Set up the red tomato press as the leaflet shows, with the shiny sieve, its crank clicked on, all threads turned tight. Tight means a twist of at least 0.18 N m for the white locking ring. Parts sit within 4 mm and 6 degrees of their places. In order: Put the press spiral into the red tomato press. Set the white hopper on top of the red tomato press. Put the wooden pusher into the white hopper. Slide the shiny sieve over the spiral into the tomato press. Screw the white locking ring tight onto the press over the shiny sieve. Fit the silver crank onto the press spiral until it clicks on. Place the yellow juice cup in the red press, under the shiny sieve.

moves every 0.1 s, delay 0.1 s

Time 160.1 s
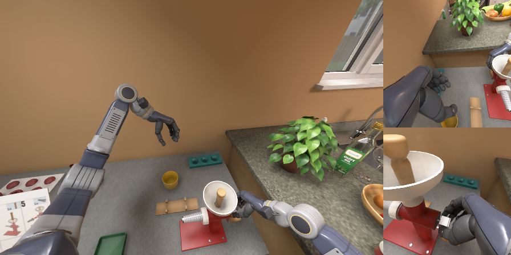C532 R545641313447585495483496599022t516530624i522567626m504567626r488559622l473561610e617606222 L479583355517593467418495443039t515480624i521426626m504426626r487425622l473424609e420586308

Rt500491500i500507500m500507500r500509500l500511500
Rt499491500i499506500r500513500l500510500
Rt499494500i499503499m500503499r500510500l500509500
Rr500506500l500505500
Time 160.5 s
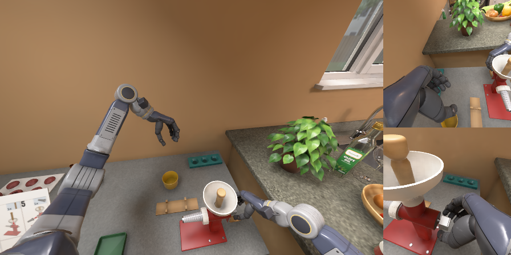C532 R545641313447585495483496599036t515521624i522573626m504572626r488571622l473572610e617606222 L479583355517593467418495443039t515480624i521426626m504426626r487425622l473424609e420586308

Ll500499500
R507491500 L496509501499498498500t500509501i500491500m500491500r500491500l500491500
R519477503500501500500 L491523505498494496500t500517501i500483500m500483500r500484500l500484499
R522468514 L486535509497490494500t500524500i500477499m500478500r500479501l500480496
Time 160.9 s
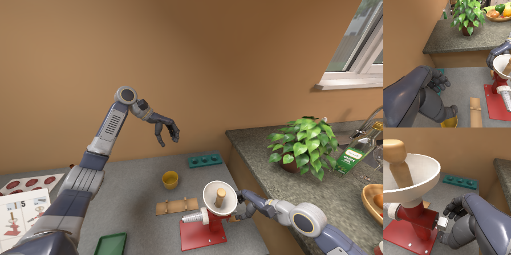C532 R549636314447585495484496599036t515521624i522572625m504572625r488573622l473574610e619603222 L477588356521592467420497440056t515488625i521417626m504418626r487417622l473414610e419590306

R515465528 L483542511496489493500t500525497i500481499m500475499r500478499l499480492
R508466538e512480544 L482545513495488493500t500523494i500478494m500477495r500482497l500483491
R505468542e509478547 L482546513495488493500r500484495
R504471539e505481542 L482545512496488493500l500494496
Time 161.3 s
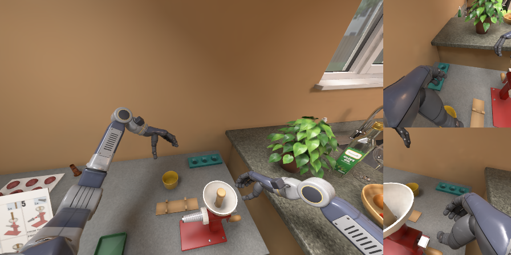C533 R554622329447585495484496599036t515521624i522572625m504572625r488573622l473574610e624595238 L471607361537586465431500427096t515517620i521390621m504389622r487392620l472392600e417603297

R503476531e501485534 L482545511496488492500l499497497
R502484519 L482544510496488492500
R500493507501500500500 L482544510496488493500
R500498500 L482545510496488493500
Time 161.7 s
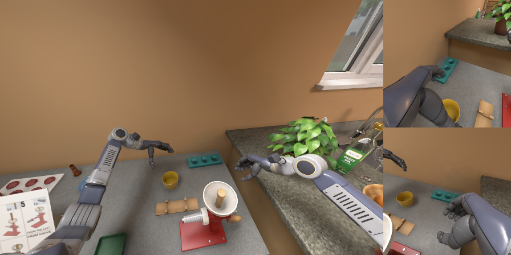C533 R555615338447585495484496599036t515521624i522572625m504572625r488573622l473574610e624590248 L464626367553579468446502416096t515519619i521387620m504387621r487387618l472392600e418613289

L483545511496488493500e503511490
L483545511495488493500
L482544511495488493500l500497498
L489539507497490494500
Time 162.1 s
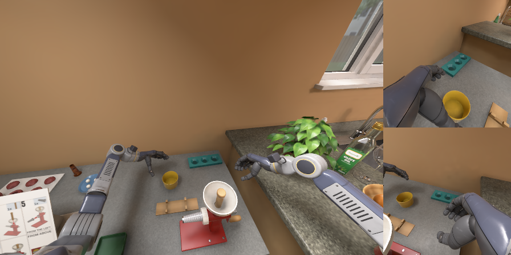C533 R555615338447585495484496599036t515521624i522572625m504572625r488573622l473574610e624590248 L457646372566570473462500408096t515519619i521387620m504387621r487387617l472392600e420617286

L500531502498493497500l499497498
L504518499499496499500
L503507498
hold
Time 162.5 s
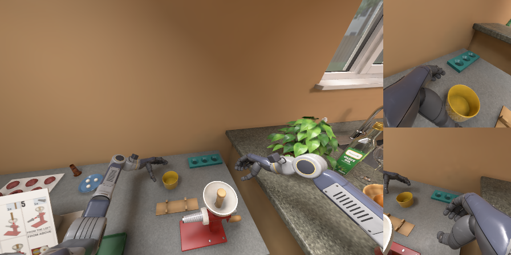C533 R555615338447585495484496599036t515521624i522572625m504572625r488573622l473574610e624590248 L457655373570567476468500405096t515519619i521387620m504387621r487387617l471389598e422620285

hold
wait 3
L500498499
hold
hold
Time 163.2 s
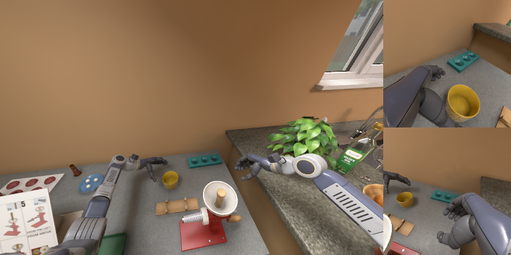C533 R555615338447585495484496599036t515521624i522572625m504572625r488573622l473574610e624590248 L457655373570567476468500405096t515519619i521387620m504387621r487387617l471389598e422620285

L501501498
L509509496
L517517493
L520520491
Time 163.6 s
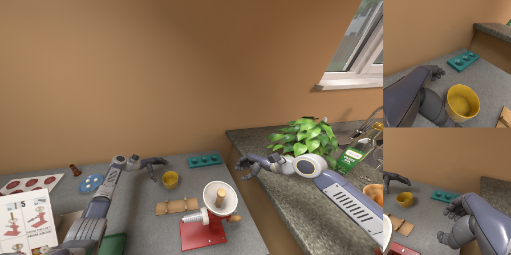C533 R555615338447585495484496599036t515521624i522572625m504572625r488573622l473574610e624590248 L460658372570567476468500405096t515519619i521387620m504387621r487387617l471389598e424622283

L520518492501500499500
L519517493
L516515493
L510509495
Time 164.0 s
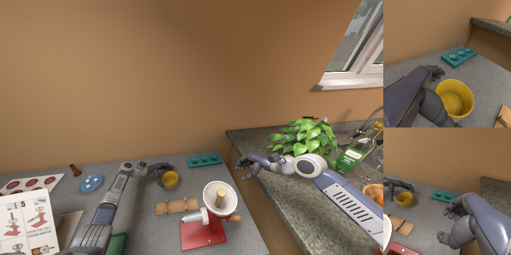C533 R555615338447585495484496599036t515521624i522572625m504572625r488573622l473574610e624590248 L469667369571567477468501405096t515519619i521387620m504387621r487387617l471389598e428625281

hold
hold
Lt500496502i500503502m500503502r500503502l501509506
Lt500488505i500511505m500511504r500511504l501514509
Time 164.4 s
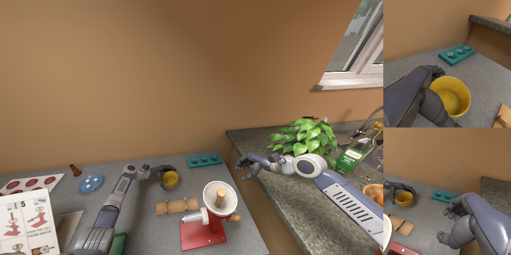C533 R555615338447585495484496599036t515521624i522572625m504572625r488573622l473574610e624590248 L470667369571567477468501405096t515519619i521387620m504387621r487387618l471389598e429626280

Li500511505
Lt500491503i500511503m500510502r500510502l500508504
Lt500495501i500508501m500507501r500507501l500502501
Lt500507497i500501500m500506500r500506500l500502501
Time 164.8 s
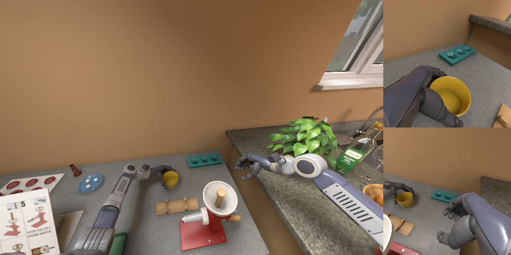C533 R555615338447585495484496599036t515521624i522572625m504572625r488573622l473574610e624590248 L470667369571567477468501405093t515508624i521400625m504399625r487399621l472404606e429626280

Lm500506500r500505500
Lm500505500r500505500l500502501
Lt500498501i500505501m500500501
Lt500491503i500508501m501500500r500503500l500502501
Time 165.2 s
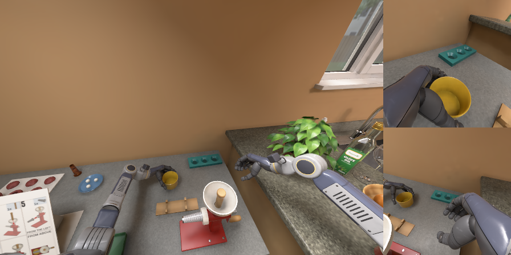C533 R555615338447585495484496599036t515521624i522572625m504572625r488573622l473574610e624590248 L470667369571567477468501405096t515515621i521399625m504406625r487406622l472405607e429626280

Lt500487503i500510501m500501500r500501500l500501500
Lm500502500r500501500
Lt501486504i500512500m500508500r500506500l500504501
Li500514500m500509500r500508500l500505501
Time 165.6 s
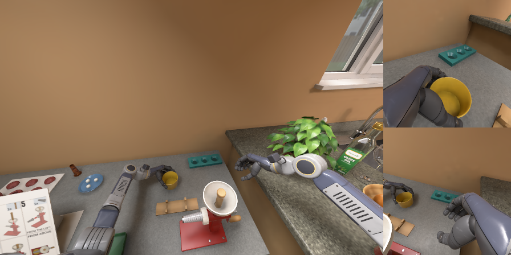C533 R555615338447585495484496599036t515521624i522572625m504572625r488573622l473574610e624590248 L470667369571567477468501405087t515507623i521405625m504406625r487408622l473409609e429626280

L500498499t501486503r500503500
L500489499t500483504i500512501m500506500r501500500
L499480499
L499484499e494498501
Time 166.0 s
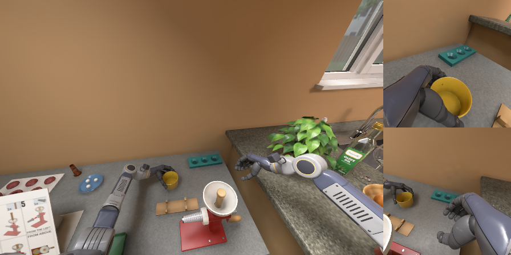C533 R555615338447585495484496599036t515521624i522572625m504572625r488573622l473574610e624590248 L470665369571567477468501405090t515511623i521405625m504407626r488409622l474417611e428626279

hold
L499498499500500500500
hold
L501496497500501500500
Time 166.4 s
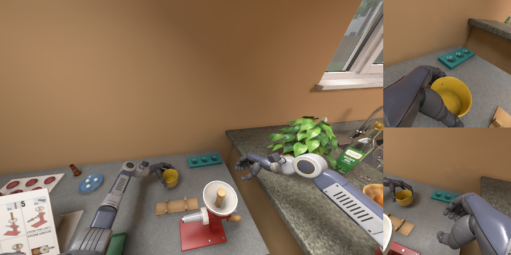C533 R555614338447585495484496599036t515521624i522572625m504572625r488573622l473574610e624590248 L470662369571567477468501405091t515511623i521404625m504406626r488409621l474417611e427625279

L505484489500505500500
L509472479500509500500
L515471468500512500500
L519477459500514500500
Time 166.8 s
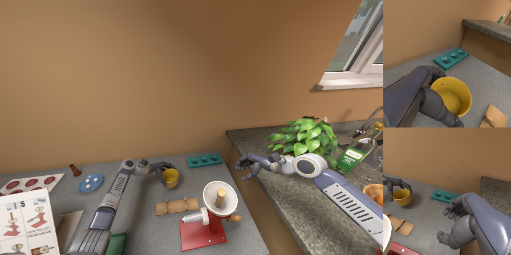C533 R555615338447585495484496599036t515521624i522572625m504572625r488573622l473574610e624590248 L472654363568567470460501409091t515511623i521404625m504406626r488409621l474417611e426627276

L522486453500514500500
L522493451500514500500
L523498450500514500500
L522502451500513499500e508510478
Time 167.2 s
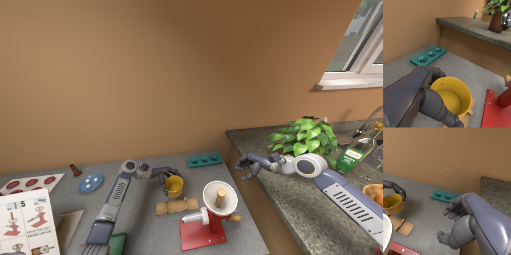C532 R555615338447585495484496599036t515521624i522572625m504572625r488573622l473574610e624590248 L482649342560568457442500419091t515511623i521404625m504406626r488409621l474417611e430632267

L521512454499514499500
L519523460500514500500
L518529467500512500500
L517529471500509500500
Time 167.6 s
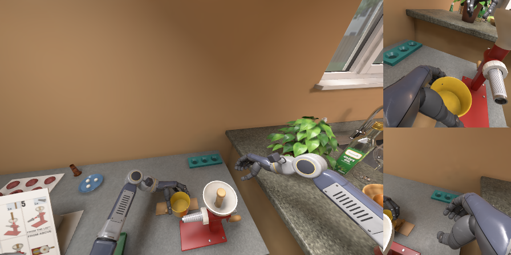C532 R555615339447585495484496599036t515521624i522572625m504572625r488573622l473574610e624590248 L491658322550567445426501433091t515511623i521404625m504406626r488409621l474417611e435636259

L518520473500506500500t499484504i499514501r499501500l499497498
L520508473
L520502474
L517501476
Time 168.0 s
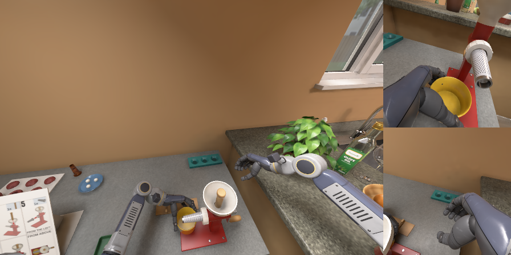C533 R555615339447585495484496599036t515521624i522572625m504572625r488573622l473574610e624590248 L499664312547567443422501437091t514512623i521404625m504406626r487409621l474417611e441638249

L510502485
L503504495
L499504500
hold
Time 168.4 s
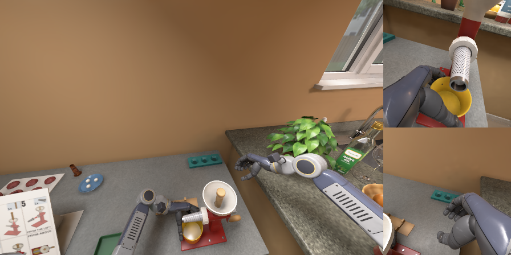C532 R555615339447585495484496599036t515521624i522572625m504572625r488573622l473574610e624590248 L502665307547568443422501437091t514511623i521404625m504406626r487409621l474417611e444639246

hold
hold
Lt500492502i500507501m500503500l500498499
Lt501500500i500501500m500501500r500501500l500499500
Lt500502499i500498500m500498500r500498500l500498500
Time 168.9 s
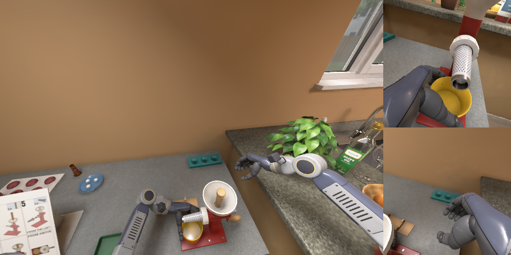C532 R555615339447585495484496599036t515521624i522572625m504572625r488573622l473574610e624590248 L502665307547568443422501437091t515511623i521404625m504406626r487409621l474418611e444639246

Lt500503499i500497500m500497500r500496500l499496499
Lt500503499i500496500m500496500r500495500l499495499
Lt500507496i500490498m500488499r500488500l500491497
Lt500510494i500486495m500484496r500483496l499479491
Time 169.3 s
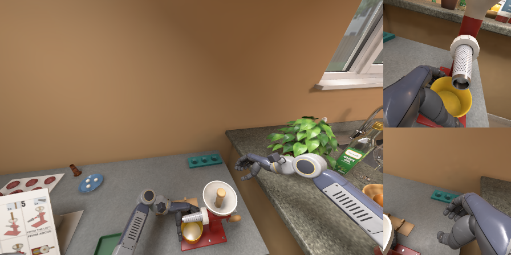C532 R555615339447585495484496599036t515521624i522572625m504572625r488573622l473574610e624590248 L502665307547567443422501437096t515516622i521398625m504400626r487402622l473413610e444639246

Lt500505497m500487496r501484496l499478489
Lt500500499l498482490
Lt502498501
L495496504l499496497
